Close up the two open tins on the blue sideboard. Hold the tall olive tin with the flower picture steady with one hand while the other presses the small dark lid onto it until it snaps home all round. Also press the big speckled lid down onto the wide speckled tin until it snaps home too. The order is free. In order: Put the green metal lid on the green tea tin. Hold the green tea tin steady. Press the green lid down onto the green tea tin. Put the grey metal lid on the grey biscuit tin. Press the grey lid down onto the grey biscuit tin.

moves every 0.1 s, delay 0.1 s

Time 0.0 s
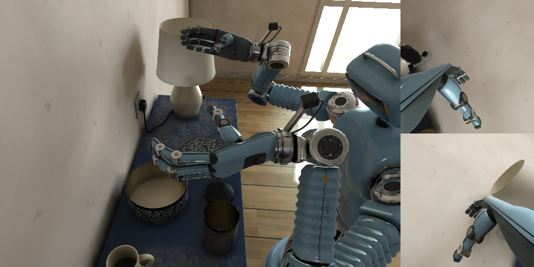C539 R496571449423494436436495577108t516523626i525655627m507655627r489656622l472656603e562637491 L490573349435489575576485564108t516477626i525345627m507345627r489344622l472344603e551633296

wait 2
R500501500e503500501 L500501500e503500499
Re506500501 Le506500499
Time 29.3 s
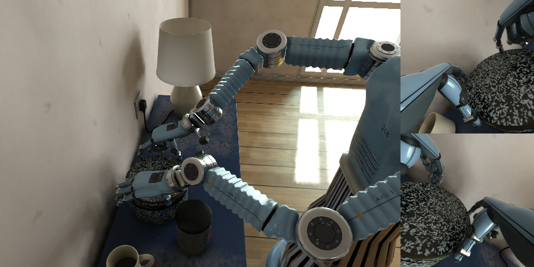C539 R464662419500600497400500499073t516522626i516655628m507569581r491563571l479560562e555582463 L459661375501600501598500481108t516477626i525345627m507345627r489344622l472345603e556614321

R500508496495501500500 L500503510498499501500
R501504491 L501501506t504501500
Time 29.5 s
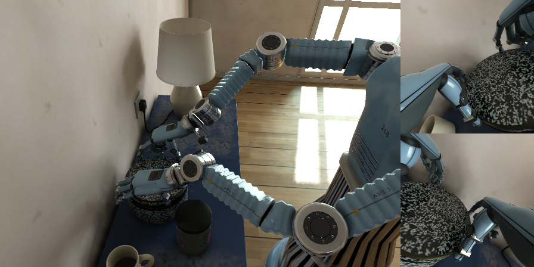C539 R463664421500600494400500499073t516523626i516655627m507569581r491563571l479560562e555584464 L458662377500600498598499481108t516477626i525344627m507345627r489344622l472345603e555614323

R501500489 L501500504500499500500
R500499488 L501499503
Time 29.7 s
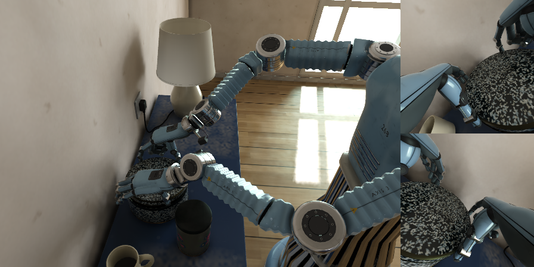C539 R463666420500600492400500500073t516523626i516655627m507569581r491563571l479560562e556585465 L458663377500600497598499481108t516477626i525345627m507345627r489344622l472345603e555614324

R500499489i502494502 L501499503t505501500
R501499490500501500500 L502501504503499501500
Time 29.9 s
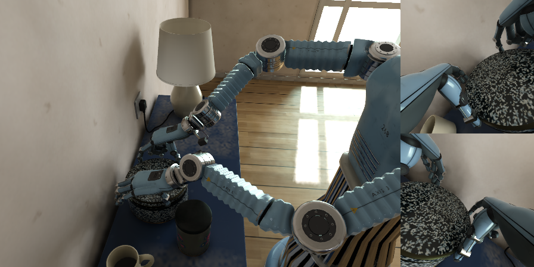C539 R463666419500600492400500500073t516523626i516655627m507569581r491563571l479560562e555586464 L458663376500600496598499481108t516477626i524345627m507345627r489344622l472345603e555614324

R501498491502501500500e496496490 L502504505504499500500
R501499491503500500500 L501505505505499500500i501503501
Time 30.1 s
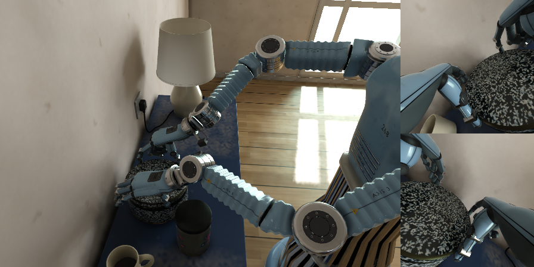C539 R463666419500600493400500500073t516523626i516655627m507569581r491563571l479560562e555586463 L458663376500600497598499481108t516478626i524345627m507345627r489344622l472345603e555614323

R500499491502500499500 L501505505505499500500
R501501492501501499500 L501505506t505500500
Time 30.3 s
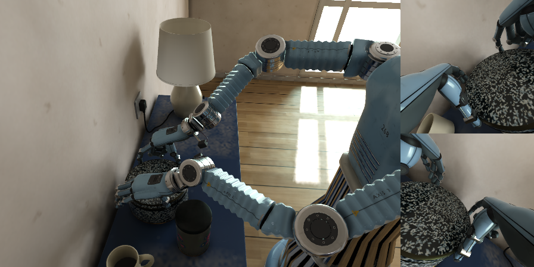C539 R463666419500600496400500500073t516523626i516655627m507569581r491563571l479560562e555585462 L458665375501600500598499481108t516478626i524345627m507345627r489344622l472345603e556615323

R501503494 L502505508502499500500i502503501
R501503494 L502503509
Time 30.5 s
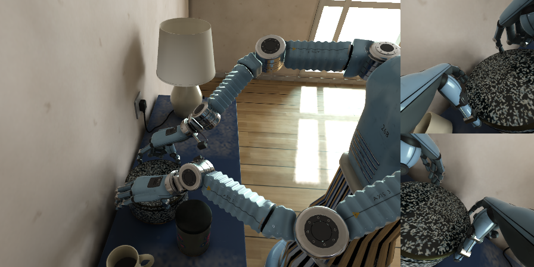C539 R463666419500600497400500500073t516523626i516655627m507569581r491563571l479560562e554585461 L458666375501600502598500481108t516478626i524345627m507345627r489344622l472345603e556616322

Ri501494503
Li501503502
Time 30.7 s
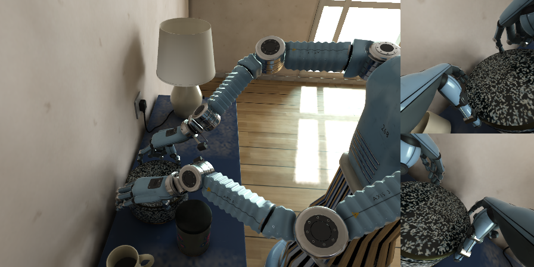C539 R463667419500600498400500500073t516523626i516655627m507569581r491563571l479560562e554585461 L458667375501600502598499481108t516477626i525345627m507345627r489344622l472345603e556617323

hold
R501499493 L501499507
R502499497 L501499504
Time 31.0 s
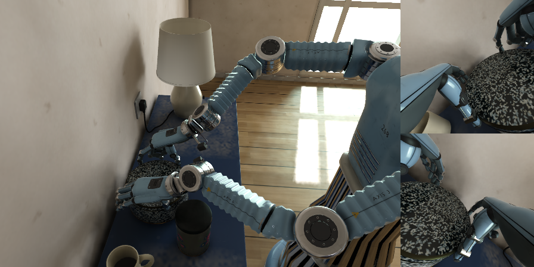C539 R463667419500600498400500500073t516523626i516655628m507569581r491563571l479560562e554585461 L458667375501600502598500481108t516477626i525344628m507345627r489344622l472345603e556617323

R502498501 L501498499
R502496504 L500495495t504501500
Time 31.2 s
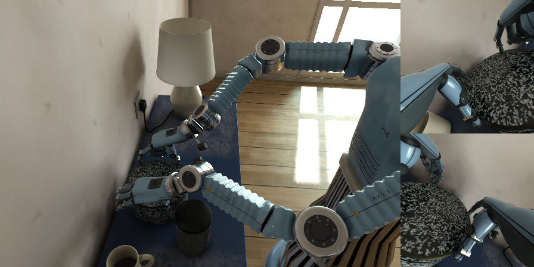C539 R463667419500600497400500500073t516523626i516655628m507569581r491563571l479560562e554585461 L458667375501600503598500481108t517477626i525345628m507345627r489344622l472345603e556617323

R501492507i501494502 L500492493
R500486507t501499500 L498485493t501501500i500500499
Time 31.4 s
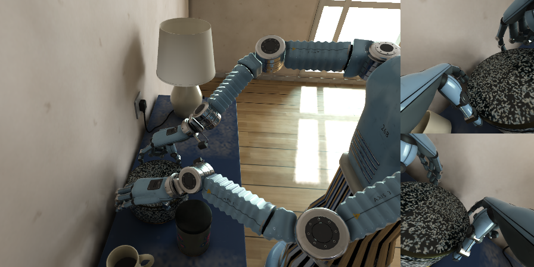C539 R464667420500600497400500500072t519523626i517653629m507569581r491563571l479560562e555585462 L458667374501600503598500481108t519477626i526347629m507345627r489344622l472345603e556616322

R498481505500500500500t498499500i500501499 L497480494t498500500i499498499
R496483497499497500500t497500500i499505498 L497483503501502500500t496499500
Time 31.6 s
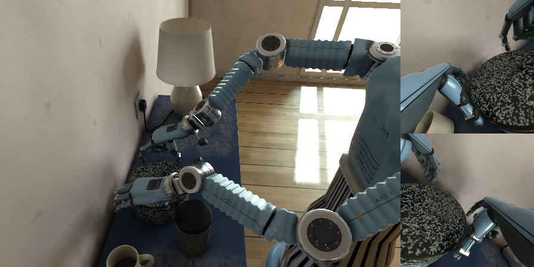C539 R464664422500600496400500500070t520523626i517649630m507569581r491563571l479560562e555583464 L457664373501600503598500482108t520478626i526347629m507345627r489344622l472345603e556615320

R496490487498495500500i499505498 L499491512502505500500i499498499
R496498482498494500500e497498490 L500499519502507500500
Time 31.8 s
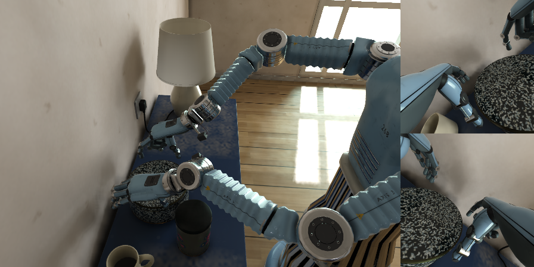C539 R463660421500600496400500498072t518522626i517652629m507569581r491563571l479560562e555580464 L457660373501600504598500480108t518478626i525346628m507345627r489344622l472345603e556613320

R497504479498493500500t499500500e496502487 L501504521502507500500
R499509485i500501500 L502509515
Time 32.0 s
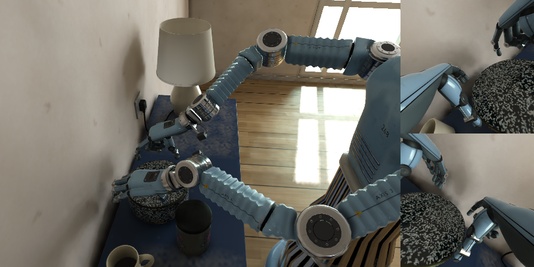C539 R462660417501600494400500494072t517523626i516654628m507569581r491563571l479560562e554580462 L457659377501600506597500475108t517477626i525345627m507345627r489344622l472345603e555613322

R501513493 L502512507501501500500
R501512498 L502512503
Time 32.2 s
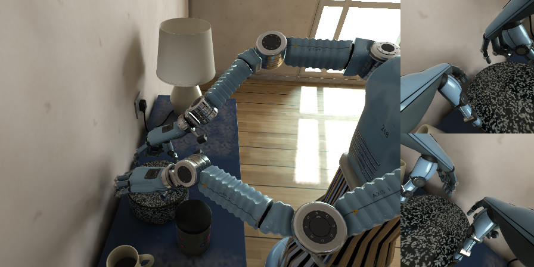C539 R462662413501600494401501490073t516523626i516655628m507569581r491563571l479560562e554582460 L457661381501600506596500472108t517477626i525345627m507345627r489344622l472345603e554614323

R501509499 L501510501500500500500
R500508500 L500507499
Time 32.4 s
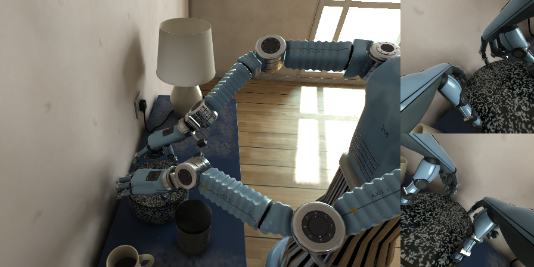C539 R462664413501600493400500490073t516522626i516655628m507569581r491563571l479560562e554584459 L457664382502600507596500472108t517477626i525345627m507345627r489344622l472345603e555615324

R500509500 L500507499e500499500
R500509501500500499500
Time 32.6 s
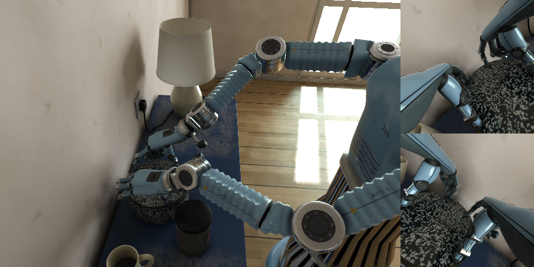C539 R462665413500600493401499490073t516522626i516656627m507569581r491563571l479560562e554585459 L458665382502600507596500472108t517477626i525345627m507345627r489344622l472345603e555615325

L499507499
R501509501t500501500
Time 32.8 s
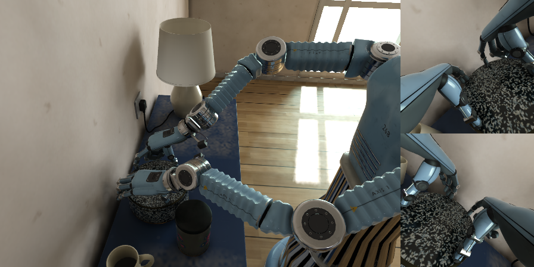C539 R461665413500600493401499490073t516522626i516655627m507569581r491563571l479560562e554585459 L458665382502600507596500472108t516477626i525345627m507345627r489344622l472345603e555614325

hold
R501508501i500499500 L500505499t499500500
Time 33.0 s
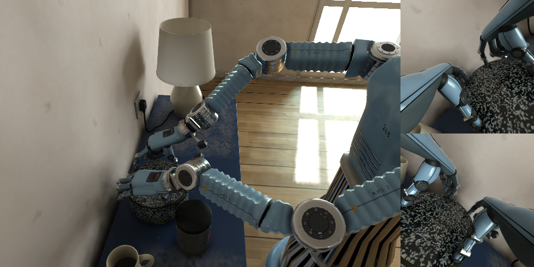C539 R462665413500600493401499490073t516522626i516656627m507569581r491563571l479560562e554585459 L458665382502600507596500472108t516477626i525345627m507345627r489344622l472345603e554614325

R501500501 L501498499
R502490501 L502488498m500499500
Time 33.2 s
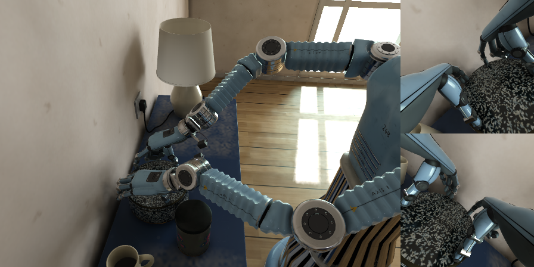C539 R462665413501600493401500490073t516523626i516657627m507569581r491563571l479560562e554585459 L458665382502600507596500472108t516477626i525345627m507345627r489344622l472345603e554615325

R506472502500500502500 L506470497500500502500
R512456504500500504500e506470521 L512455496501500504500
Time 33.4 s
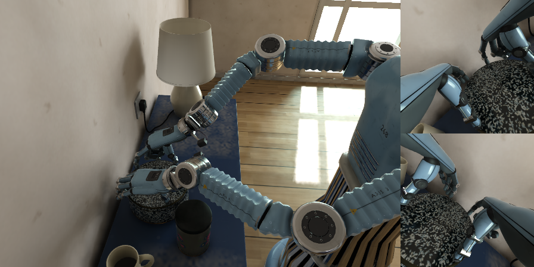C539 R462662413501600493401500490072t516523626i516655627m507569581r491563571l479560562e554583460 L458662381502600507596500472108t516477626i525345627m507344627r489344622l472345603e555614323

R521453510500500508500 L520452490501499509500t501500500
R528456514501499512500 L527456484501499513500
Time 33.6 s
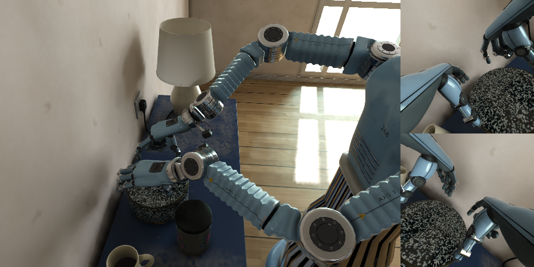C539 R465652414496600493401496490072t516523626i516655627m507569581r491563571l479560562e555577465 L461651380497600507596505472108t516477626i525345627m507344627r489344622l472345603e555612319

R534462518501499516500 L533463481501499515500
R536468519500500517500 L535469481502498517500
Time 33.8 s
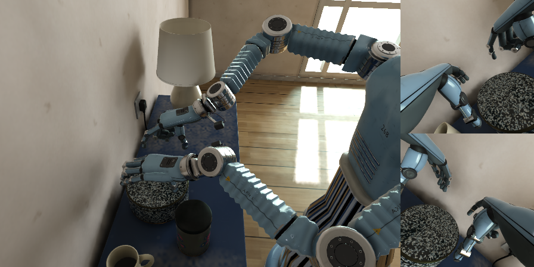C539 R471642417486599495402485489072t516523626i516655627m507569581r491563571l479560562e560573474 L466642376486599508595516474108t516477626i525345627m507344627r489344622l472345603e560613310

R532475517500500516500e525504536 L531476483502498516500m500501500
R526480513500499513500e521502527 L525481486501499513500
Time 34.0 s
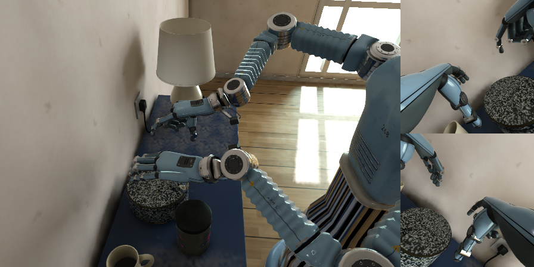C539 R478636421473596495405472489072t516523626i516655627m507569581r491563571l479560562e566574484 L473635372473596509593529476108t516477626i525345627m507344627r489344622l472345603e566616302

R519486509500499509500e516502519 L518486489500500509500
R513491507500500506500e510501511 L512491493500500506500
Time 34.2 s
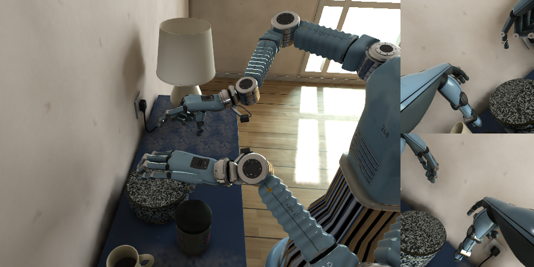C539 R483632424464593495408464489072t516523626i516655627m507569581r491563571l479560562e571574490 L478632369464593510590537476108t516477626i525345627m507345627r489344622l472345603e572618296

R507496504500500504500 L506495496
hold
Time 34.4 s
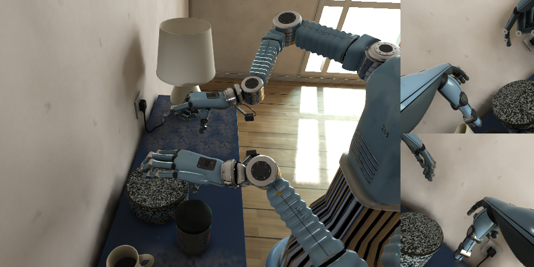C539 R485630425460592495409460489072t516523626i516655627m507569581r491563571l479560562e573574493 L480630368460591510588541477108t516477626i525345627m507345627r489344622l472345603e575619294

L500500500500500500500
hold
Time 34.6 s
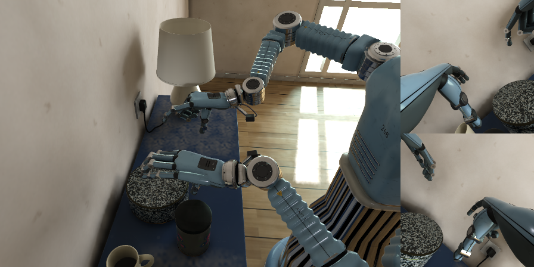C539 R485630425459591495409459489072t516523626i516655627m507569581r491563571l479560562e574575493 L480630367461591510588541477108t516477626i525345627m507345627r489344622l472345603e576619294

hold
hold
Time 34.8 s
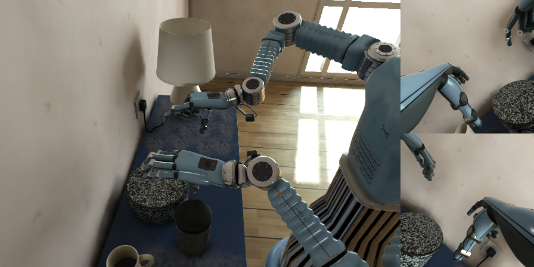C539 R485630425460591495409459489072t516523626i516655627m507569581r491563571l479560562e574575493 L480630367460591510588541477108t516477626i525345627m507345627r489344622l472345603e576619294

hold
hold
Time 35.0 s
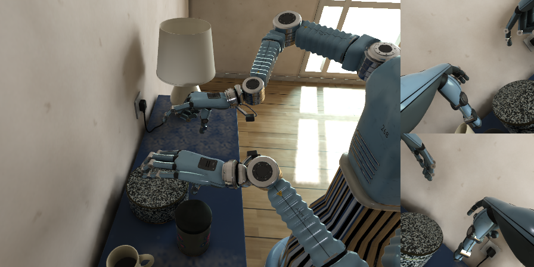C539 R485630425460591495409459489072t516523626i516655627m507569581r491563571l479560562e574575493 L480630367460591510588541477108t516477626i525345627m507345627r489344622l472345603e576619294

L501500500
hold
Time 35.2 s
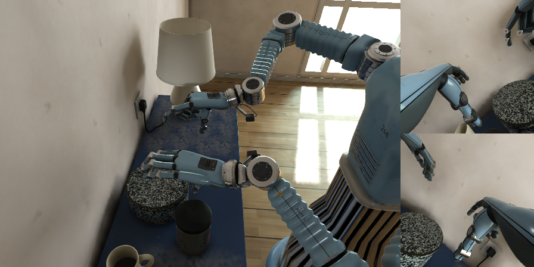C539 R485630425460591495409459489072t516523626i516655627m507569581r491563571l479560562e574575493 L480630367460591510588541477108t516477626i525345627m507345627r489344622l472345603e576619294

hold
hold
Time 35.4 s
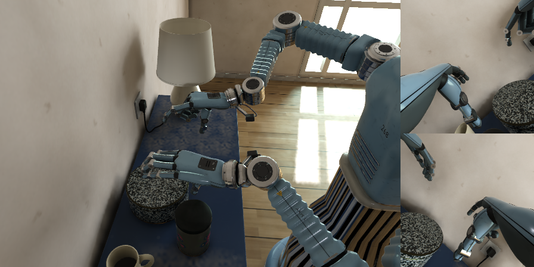C539 R485630425460591495409459489072t516523626i516655627m507569581r491563571l479560562e574575493 L480630367460591510588541477108t516477626i525345627m507345627r489344622l472345603e576619294

done
